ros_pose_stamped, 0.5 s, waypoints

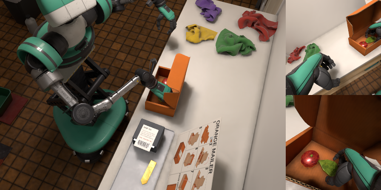R 534 73 818, -4 17 -99, 99 11 -2, 39, tips 15 10 124, 15 84 125, 6 43 73, -10 41 64, -22 40 57. L 376 378 953, -6 -22 -97, -100 -6 7, 41, tips 15 -19 124, 21 -75 125, 4 -75 126, -13 -76 122, -28 -78 109. Base. Camera 815 -678 2073, -25 47 -84, 88 48 0
right_pose: {position: {x: 0.5343, y: 0.0728, z: 0.8178}, orientation: {x: -0.665, y: -0.742, z: -0.050, w: 0.069}}
right_gripper: {position: 0.0386}
right_thumb: {thumb_x: 0.0153, thumb_y: 0.0100, thumb_z: 0.1245}
right_index: {index_x: 0.0150, index_y: 0.0840, index_z: 0.1253}
right_middle: {middle_x: 0.0062, middle_y: 0.0432, middle_z: 0.0735}
right_ring: {ring_x: -0.0102, ring_y: 0.0408, ring_z: 0.0636}
right_little: {little_x: -0.0221, little_y: 0.0404, little_z: 0.0574}
left_pose: {position: {x: 0.3756, y: 0.3784, z: 0.9535}, orientation: {x: 0.727, y: -0.677, z: 0.055, w: 0.100}}
left_gripper: {position: 0.0413}
left_thumb: {thumb_x: 0.0151, thumb_y: -0.0188, thumb_z: 0.1245}
left_index: {index_x: 0.0206, index_y: -0.0753, index_z: 0.1251}
left_middle: {middle_x: 0.0037, middle_y: -0.0749, middle_z: 0.1255}
left_ring: {ring_x: -0.0127, ring_y: -0.0758, ring_z: 0.1221}
left_little: {little_x: -0.0276, little_y: -0.0780, little_z: 0.1089}
base: {forward: 0.0000, left: 0.0000, turn_left: 0.000}

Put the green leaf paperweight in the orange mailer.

right_pose: {position: {x: 0.5261, y: 0.0716, z: 0.8650}, orientation: {x: -0.664, y: -0.743, z: -0.066, w: 0.058}}
right_gripper: {position: 0.0396}
right_thumb: {thumb_x: 0.0160, thumb_y: 0.0092, thumb_z: 0.1245}
right_index: {index_x: 0.0146, index_y: 0.0844, index_z: 0.1253}
right_middle: {middle_x: 0.0062, middle_y: 0.0433, middle_z: 0.0737}
right_ring: {ring_x: -0.0102, ring_y: 0.0407, ring_z: 0.0655}
right_little: {little_x: -0.0219, little_y: 0.0393, little_z: 0.0588}
left_pose: {position: {x: 0.3760, y: 0.3783, z: 0.9534}, orientation: {x: 0.727, y: -0.677, z: 0.054, w: 0.101}}
left_gripper: {position: 0.0415}
left_thumb: {thumb_x: 0.0150, thumb_y: -0.0184, thumb_z: 0.1251}
left_middle: {middle_x: 0.0038, middle_y: -0.0747, middle_z: 0.1254}
left_little: {little_x: -0.0277, little_y: -0.0775, little_z: 0.1088}
